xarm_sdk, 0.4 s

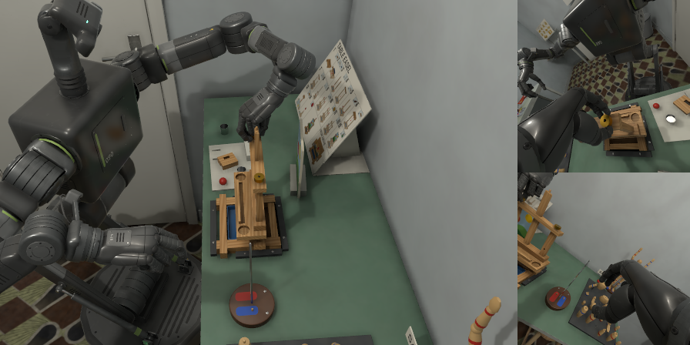R 372 -314 310, 38 18 -91, 82 38 42, 46, tips 15 16 124, 24 77 125, 6 77 125, -10 40 66, -21 39 59. L 422 127 290, 1 0 -100, 76 65 1, 21, tips 14 -28 125, 24 -64 126, 6 -65 126, -10 -41 60, -22 -41 54. Base. Camera 680 -717 1021, -20 68 -71, 96 28 0
right.set_servo_cartesian([371.8, -313.7, 310.4, 155.0, 0.1, 115.0])
right.set_gripper_position(408)
right.move_thumb(14.6, 16.2, 124.4)
right.move_index(23.8, 77.2, 125.3)
right.move_middle(6.5, 77.4, 125.3)
right.move_ring(-9.6, 40.5, 66.1)
right.move_little(-21.4, 39.3, 59.4)
left.set_servo_cartesian([422.1, 126.9, 290.0, 179.6, 0.1, 130.5])
left.set_gripper_position(182)
left.move_thumb(14.3, -28.5, 124.7)
left.move_index(24.3, -63.6, 126.0)
left.move_middle(5.7, -64.5, 125.5)
left.move_ring(-10.0, -40.6, 60.0)
left.move_little(-22.0, -40.6, 54.3)
base.move(0.0, 0.0, 0.0)

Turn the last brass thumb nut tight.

right.set_servo_cartesian([372.1, -313.7, 310.3, 155.0, 0.1, 115.0])
right.set_gripper_position(405)
right.move_index(23.8, 77.4, 125.3)
right.move_middle(6.4, 77.4, 125.3)
right.move_little(-21.2, 39.4, 59.4)
left.set_servo_cartesian([422.2, 126.9, 289.9, 179.6, 0.1, 130.5])
left.set_gripper_position(283)
left.move_thumb(14.7, -23.3, 124.7)
left.move_index(23.9, -71.4, 126.0)
left.move_middle(5.6, -69.9, 125.5)
left.move_ring(-10.0, -40.0, 63.1)
left.move_little(-20.8, -38.9, 58.1)
base.move(0.0, 0.1, 0.0)
